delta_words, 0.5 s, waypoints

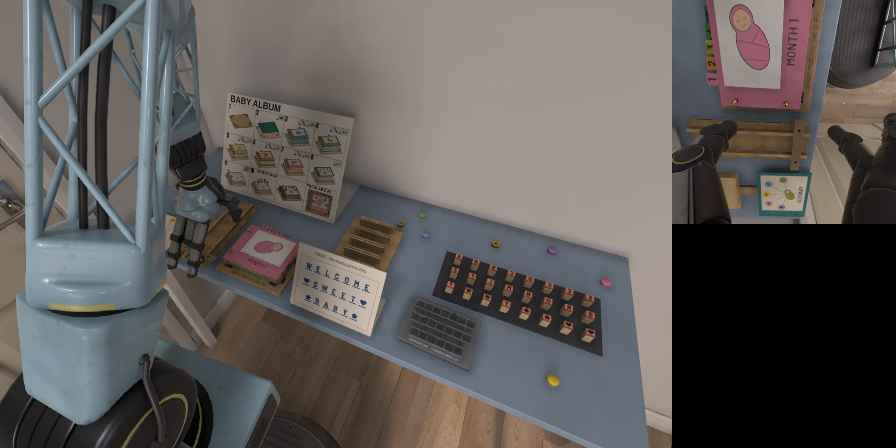R -332 654 586, 0 100 -1, -43 -1 -90, 124, tips 0 -76 176, 30 124 157, 0 72 178, -30 124 157. Base. Camera 1540, -3 73 68, 100 4 0

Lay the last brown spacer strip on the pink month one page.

R left 55 down 12 near 3 close 32t500513499i500500501m500479500r500500500 B500500500
